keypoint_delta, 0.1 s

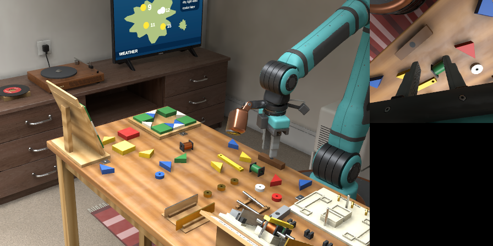R 270 632 1200, 0 100 1, 27 1 -96, 40. Base. Camera 702, 1 42 91, 100 -3 0

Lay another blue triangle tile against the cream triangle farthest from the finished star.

R551502449491501494513500502 B500500500
